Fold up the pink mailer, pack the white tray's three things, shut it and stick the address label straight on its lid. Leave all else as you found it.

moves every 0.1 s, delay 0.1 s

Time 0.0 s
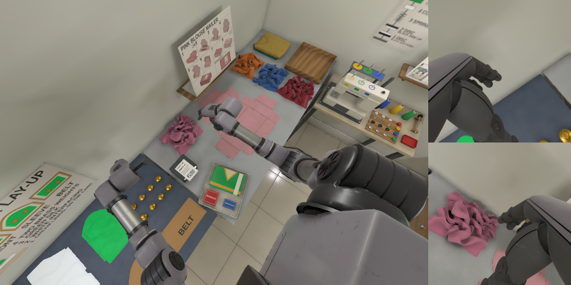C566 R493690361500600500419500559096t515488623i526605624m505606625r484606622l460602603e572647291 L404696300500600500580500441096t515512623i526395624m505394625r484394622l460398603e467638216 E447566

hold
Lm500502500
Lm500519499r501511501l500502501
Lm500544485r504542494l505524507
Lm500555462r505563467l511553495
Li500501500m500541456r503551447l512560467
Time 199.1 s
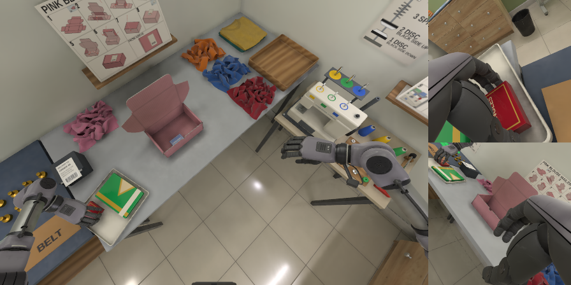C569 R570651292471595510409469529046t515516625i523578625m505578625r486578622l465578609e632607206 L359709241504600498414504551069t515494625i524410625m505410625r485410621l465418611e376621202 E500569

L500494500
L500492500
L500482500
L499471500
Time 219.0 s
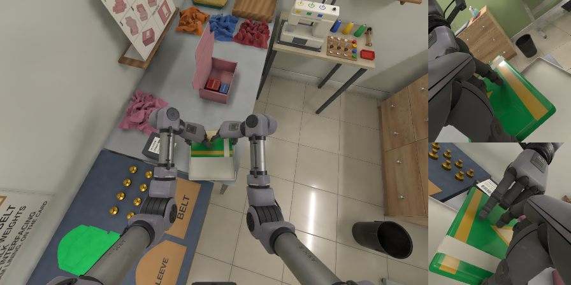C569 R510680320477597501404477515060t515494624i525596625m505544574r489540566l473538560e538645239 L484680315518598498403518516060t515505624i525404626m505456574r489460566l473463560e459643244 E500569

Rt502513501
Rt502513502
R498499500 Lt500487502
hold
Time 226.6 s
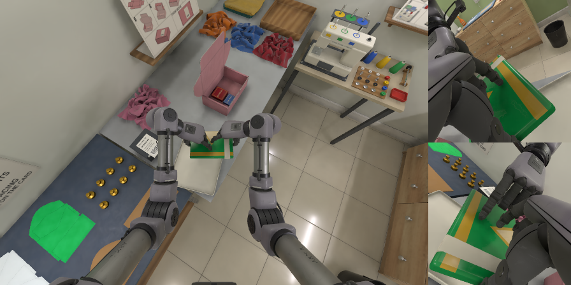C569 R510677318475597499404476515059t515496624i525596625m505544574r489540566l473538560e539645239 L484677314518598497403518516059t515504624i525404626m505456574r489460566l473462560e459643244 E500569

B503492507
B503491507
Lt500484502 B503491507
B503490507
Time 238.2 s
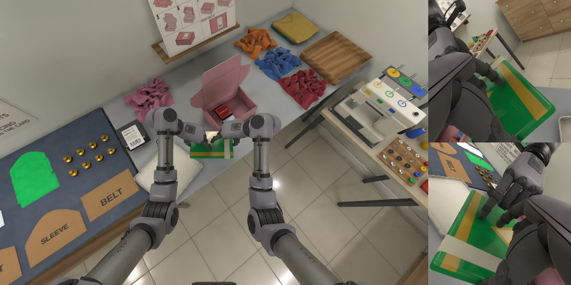C569 R510677318475597499404476515059t515496624i525596625m505544574r489540566l473538560e539645239 L484677314518598497403518516059t515504625i525404626m505456574r489460566l473462560e459643244 E500569

B503492507
B503491507
B503491507
B503490507
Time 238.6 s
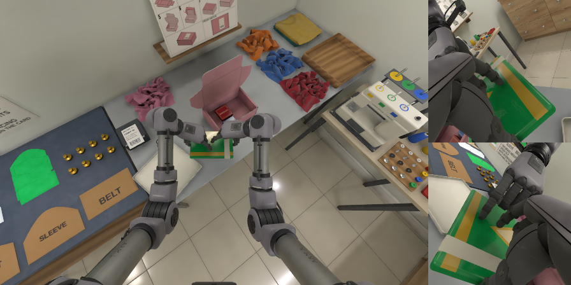C569 R510677318475597499404476515059t515496624i525596625m505544574r489540566l473538560e539645239 L484677314518598497403518516059t515504625i525404626m505456574r489460566l473462560e459643244 E500569

B504490508
B504489508
Lt499485501 B504489508
B504489509
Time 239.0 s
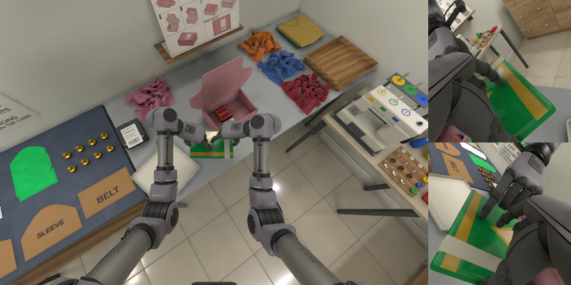C569 R510677318475597499404476515059t515496624i525596625m505544574r489540566l473538560e539645239 L484677314518598497403518516059t515504625i525404626m505456574r489460566l473462560e459643244 E500569

B504489510
B504488509
B504487509
B504487510
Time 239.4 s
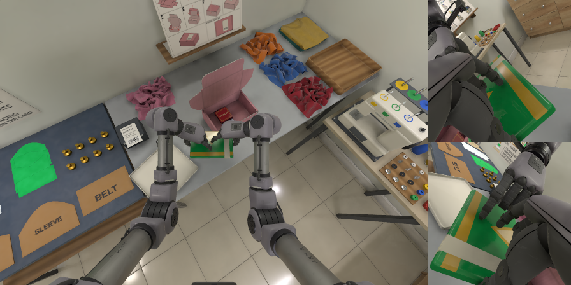C569 R510677318475597499404476515059t515496624i525596625m505544574r489540566l473538560e539645239 L484677314518598497403518516059t515504624i525404626m505456574r489460566l473462560e459643244 E500569

B504487511
B505487511
Lt499484501 B505486511
B505486511
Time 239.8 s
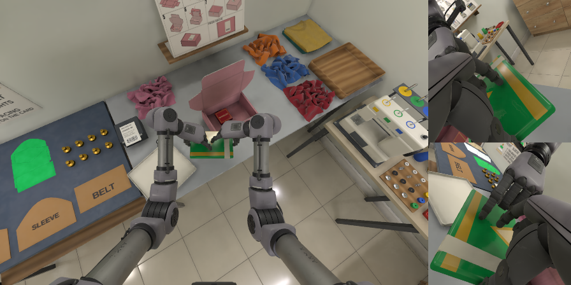C569 R510677318475597499404476515059t515496624i525596625m505544574r489540566l473538560e539645239 L484677314518598497403518516059t515504624i525404626m505456574r489460566l473462560e459643244 E500569

Lt499484502 B505486511
B505485511
B505485511
B505484512
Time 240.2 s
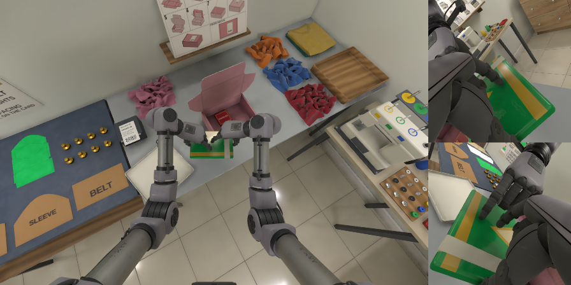C569 R510677318475597499404476515059t515496624i525596625m505544574r489540566l473538560e539645239 L484677314518598497403518516058t515504624i525404626m505456574r489460566l473462560e459643244 E500569

Rt503516502 B506484512
B506484513
B505485512
Lt500484501 B505484512
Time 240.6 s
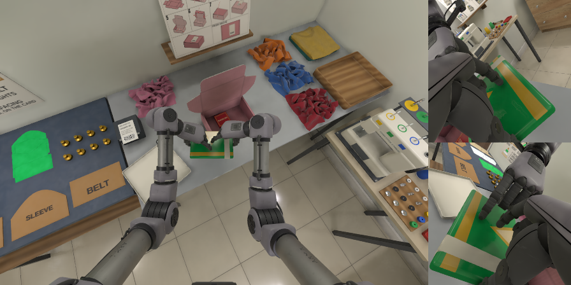C569 R510676318475597499404476515059t515496624i525596625m505544574r489540566l473538560e539645239 L484677314518598497403518516058t515504625i525404626m505456574r489460566l473462560e459643244 E500569

B506484513
B506484513
B506483513
B506483513
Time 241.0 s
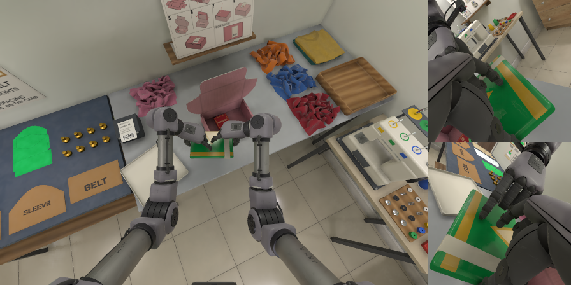C569 R510677318475597499404476515059t515496624i525596625m505544574r489540566l473538560e539645239 L484677314518598497403518516058t515504624i525404626m505456574r489460566l473462560e459643244 E500569

B506483513
B505483513
B505483513
Lt500485502 B506483514
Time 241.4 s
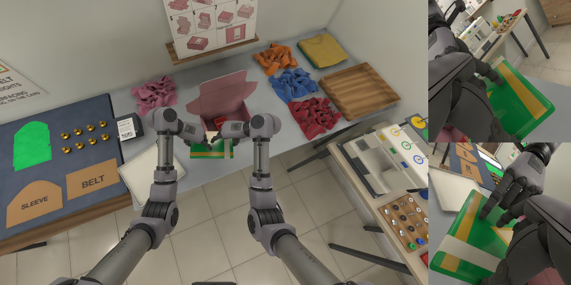C569 R510677318475597499404476515059t515496624i525596625m505544574r489540566l473538560e539645239 L484677314518598497403518516058t515503624i525404626m505456574r489460566l473462560e459643244 E500569

B506483513
Rt502516501 B506483513
B506483513
B506483514
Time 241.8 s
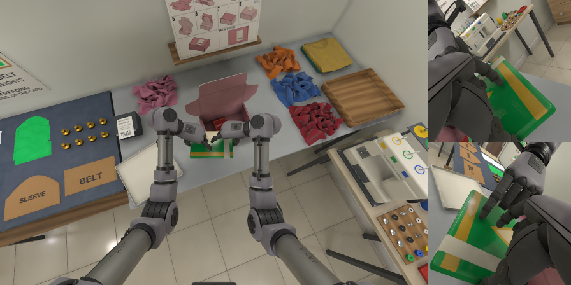C569 R510677318475597499404476515058t515496624i525596625m505544574r489540566l473538560e539645239 L484677314518598497403518516059t515504625i525404626m505456574r489460566l473462560e459643244 E500569

B506483514
B506482514
Lt499485501 B506483513
B506483513
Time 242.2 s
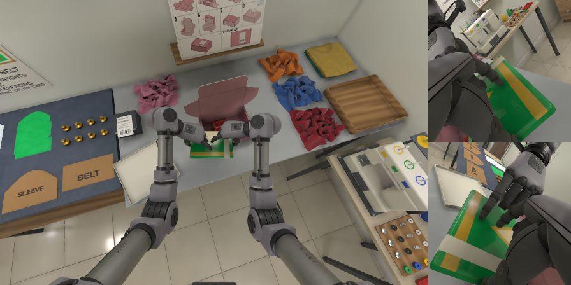C569 R510677318475597499404476515058t515496624i525596625m505544574r489540566l473538560e539645239 L484677314518598497403518516059t515504625i525404626m505456574r489460566l473462560e459643244 E500569

Rt502516502 B506483513
B506483513
B506483513
B506483513
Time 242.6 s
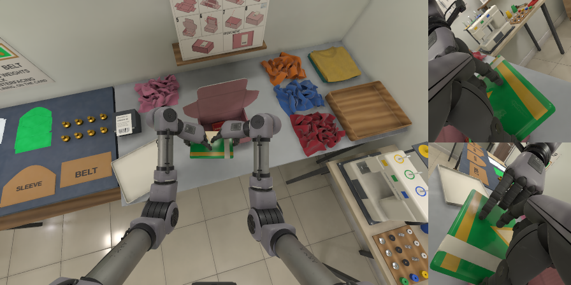C569 R510677318475597499404476515058t515496624i525596625m505544574r489540566l473538560e539645239 L484677314518598497403518516059t515504624i525404626m505456574r489460566l473462560e459643244 E500569

B506483513
Lt499484502 B506483513
B505484513
B505484513
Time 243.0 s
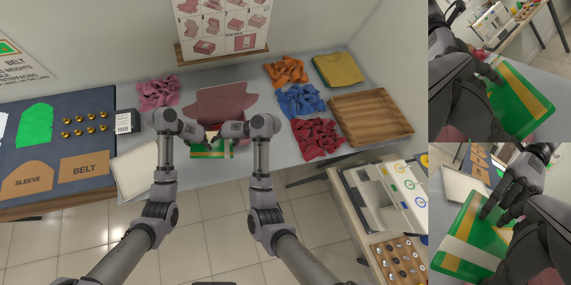C569 R510677318475597499404476515058t515496624i525596625m505544574r489540566l473538560e539645239 L484677314518598497403518516059t515504624i525404626m505456574r489460566l473462560e459643244 E500569

B506484512
B506484512
B505485512
B505485512
